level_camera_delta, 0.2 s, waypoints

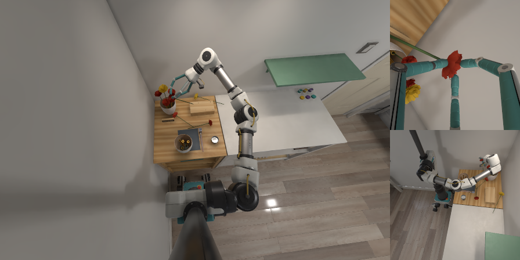R -136 639 527, -71 63 -31, -59 -77 -23, 26, tips 0 -21 199, 16 9 198, -16 10 199. Base. Camera 1854, 0 91 42, 100 0 0

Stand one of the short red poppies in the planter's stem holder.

R496499448472479520485t500507498i499497499m505493498 B500500500
